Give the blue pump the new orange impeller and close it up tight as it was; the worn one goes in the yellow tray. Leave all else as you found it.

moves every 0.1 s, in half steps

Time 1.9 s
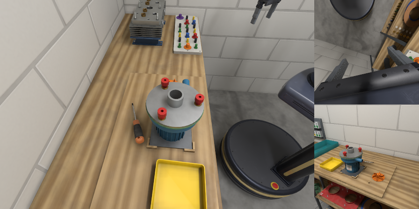C552 R631600461500600499415500448110e678504402

hold
B502503504
B507511516
R499500498 B514523532
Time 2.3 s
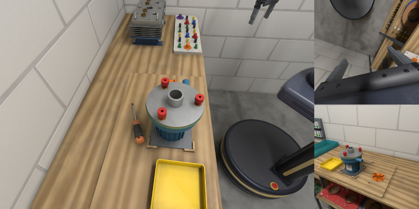C552 R625600459500600499416500445110e675504401

B521535547
B525543557
R497500500 B528549565
B529551569
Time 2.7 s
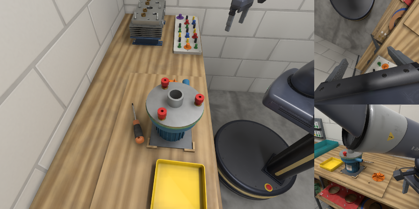C552 R588600442501600499427500431110e650504395

B529552571
B529551569
B525544560
B522538552
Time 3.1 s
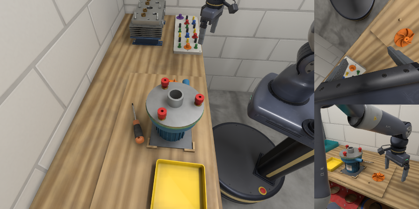C552 R555600420501600500441500419110e621504383

B516527538
B510515522
hold
hold
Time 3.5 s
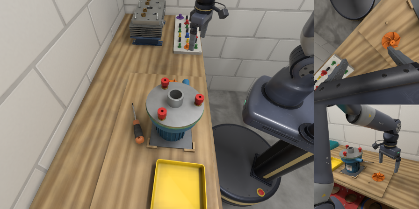C552 R542600408501600500447500415110e611504376

hold
hold
hold
hold
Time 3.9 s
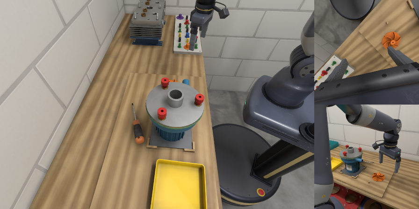C552 R543600408501600500447500415110e611504377

R502478499500516500500
R499454496500536500500
R493436482500556500500
R484430469500572500460
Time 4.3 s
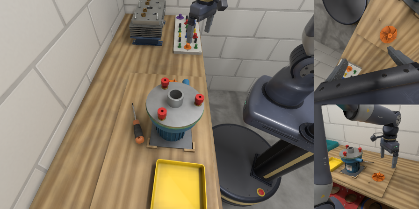C552 R542592407501600500428500430110e614503375

R472438448500584500460
R463460431500584500460
R455478418500582500460
R451492413498578501460
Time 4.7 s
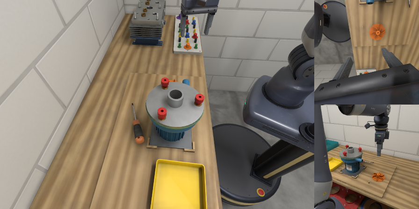C552 R532582391501600500400501492077e613503371

R450500412498574501460
R451500413498570501463
R452500415498570501500
R451498413500572503500
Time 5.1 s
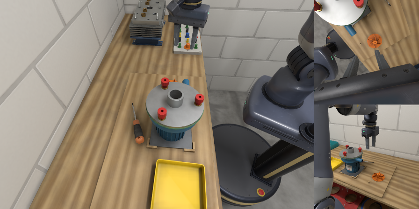C552 R521582372501600500410501543041e605505368

R451498413500572503500
R452500412498572501500
R453500416498568501500
R458498425498562501500
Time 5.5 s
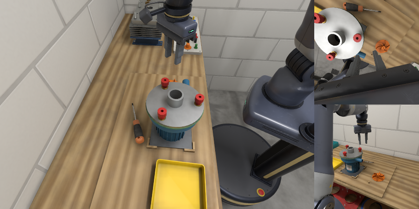C552 R511582353500600501443500582035e595509362

R468498443498548501500
R481500461498534501500
R493500482498518501500
R499498496
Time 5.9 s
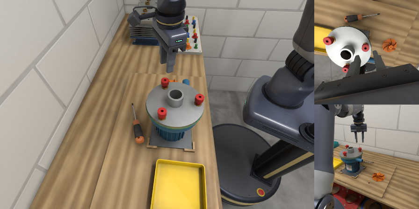C552 R507583346500600500461500592035e590512359

R501498502500500500500
hold
R503502500
R500518497
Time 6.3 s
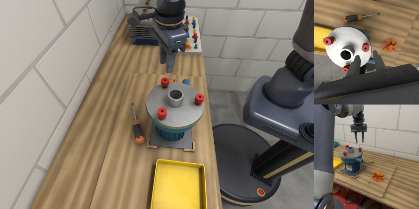C552 R506583346500600500462500592035e590512359

R499540496500498500500
R499562496
R502572499
R501560502
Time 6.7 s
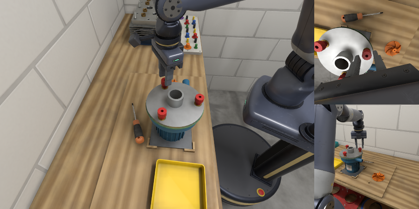C552 R506597345500600500461500592035e587514358

R501540502498500501465
R501520502
R504506502500500500500
hold
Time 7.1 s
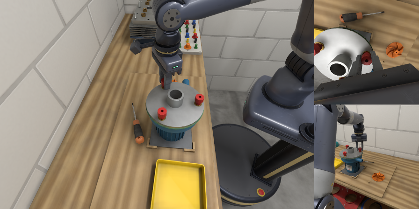C552 R506601345500600500461500592026e585515358

R504500502500492500500
R504500502500450500500
R504500502500406500500
R503500503502384499500
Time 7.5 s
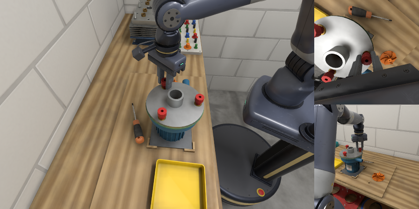C552 R506601345500600500432500573026e586515358

R503500503503378500500
R503500503501380502500
R503500503501380502500
R503500503501378502500
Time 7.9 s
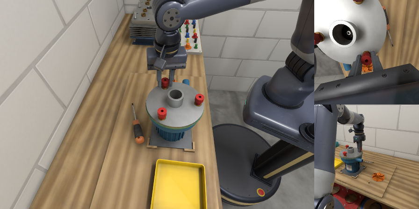C552 R506601345501600499402500482026e585515358

R501500502501380502500
R501500502501378502500
R501500502501378502500
R500500503501382502500
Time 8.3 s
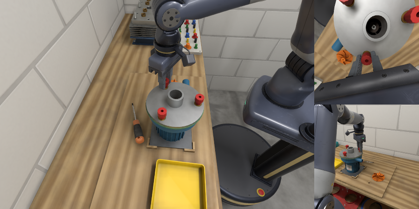C552 R506601345501600499453500412026e585515358

R500500503501378502500
R500500503500380503500
R501500502500380503500
R501500502500380503500
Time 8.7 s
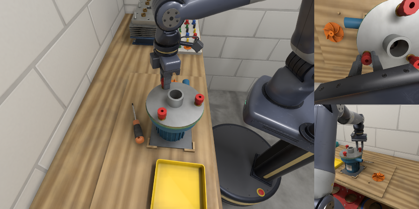C552 R506601345501600500528500404026e585515358

R500500500500378503500
R500498500500378503500
R500498500500378503500
R500498500500380503500
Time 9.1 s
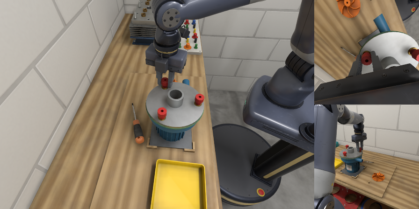C552 R506600345501600500596499472026e585515358

R500498500500378503500
R500498500500380503500
R503498500500380503500
R503498500498380501500
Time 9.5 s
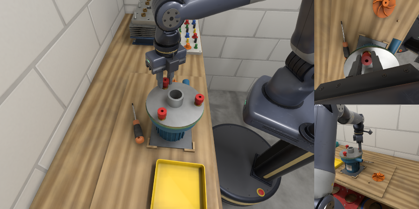C552 R506600345501600500582499557026e585515358

R503498500498382501500
R503498500498378501500
R503498500498388501500
R503500500498430501500
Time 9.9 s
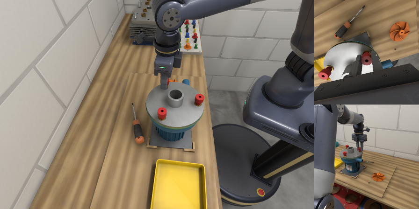C552 R506600345500600500513500599026e585515358

hold
R503500500500496500500
hold
hold
R503500500498550501510
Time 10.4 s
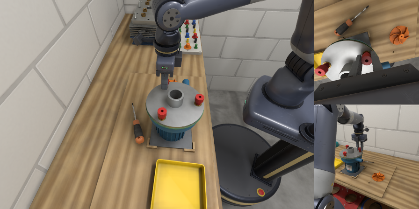C552 R506600345500600500512500599026e585515358

R503500500498600501509
R503498500498620501500
R501498502500620500500
R501498502500620500500
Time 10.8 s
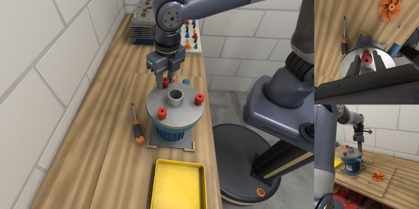C552 R506601345500600500584500554035e586515358

R501498502498620501500
R504498502498622501500
R504498502500620500500
R501498502500618500500
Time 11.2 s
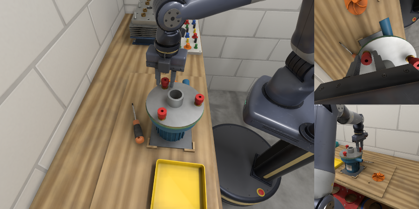C552 R506600345500600500595500468035e586515358

R500498500498620501500
R501500502498620501500
R504498502497620500500
R503498500497620500500
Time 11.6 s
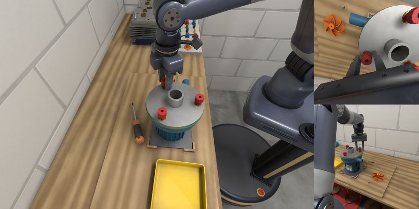C552 R506600345500600500534500406035e586515358

R501498502500620500500
R501500502500620500500
R503498500498620501500
R503498500498622501500
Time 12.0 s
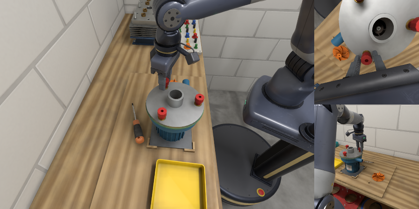C552 R506600345500600500447500415035e586515358

R503498500499622498500
R501500502499620498500
R501498502498620501500
R503498500498618501500
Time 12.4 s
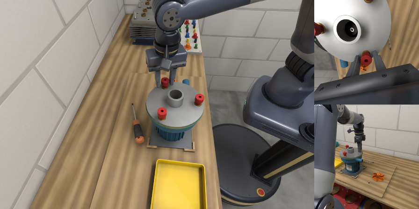C552 R506601345500600500403500476035e585515358

R504498502500622500500
R501500502500618500500
R501498502500602500465
R503498500500522500500
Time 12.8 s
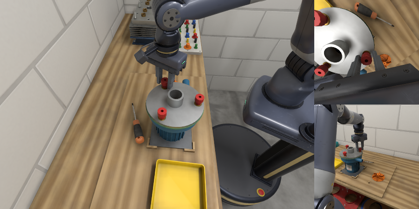C552 R506600345500600500420500560028e585515358

R503498500500432500500
R501498502500388500500
R501498502501380502500
R501498502501380502500
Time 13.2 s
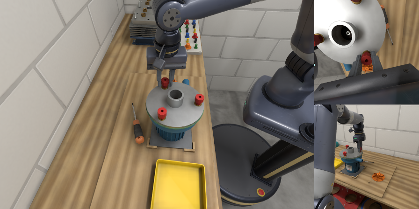C552 R506600345500600500401500484025e586515358

R501498502500378500500
R501498502500380500500
R501498502501380502500
R501498502501380502500
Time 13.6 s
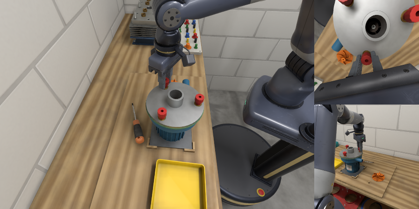C552 R506600345500600500442500419025e586515358

R501498502501380502500
R501498502501378502500
R501498502501382502500
R501498502501378502500
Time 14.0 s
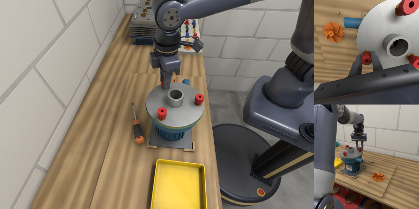C552 R506600345501600500538499407025e585515358

R501498502501380502500
R501498502501380502500
R501498502501380502500
R501498502501380502500
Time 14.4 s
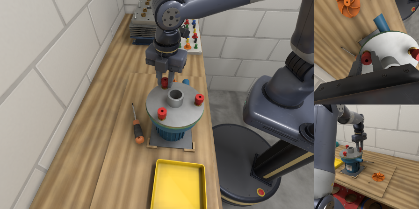C552 R506600345501600500596499471025e585515358

R501498502501380502500
R501498502501378502500
R501498502501380502500
R501498502500380503500
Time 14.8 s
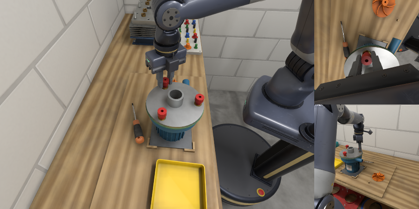C552 R506600345501600500582499557025e585515358

R501498502500380503500
R501498502500380503500
R503498500500388503500
R503498500500430503500
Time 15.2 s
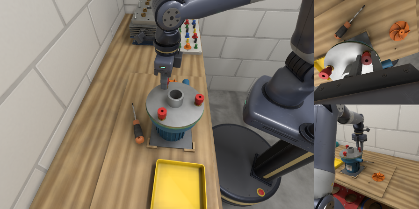C552 R506600345500600500514500599025e585515358

R503498500498474501500
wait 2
R501498502500500500500
hold
R501498502498526501510
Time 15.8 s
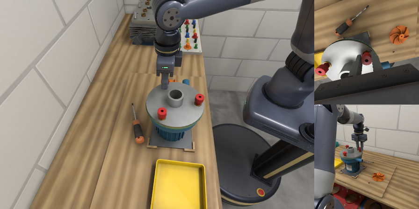C552 R506600345500600500509500600025e585515358

R501498502498574501500
R503498500500608500500
R503500500500620500500
R503500500498620501500
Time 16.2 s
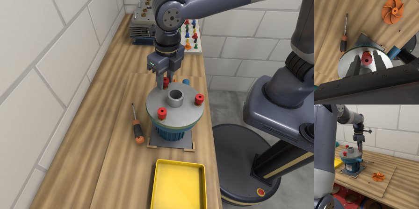C552 R506600345500600500570500571035e586515358

R503498503498622501500
R501498502500620500500
R501498502499618498500
R503498500497618500500
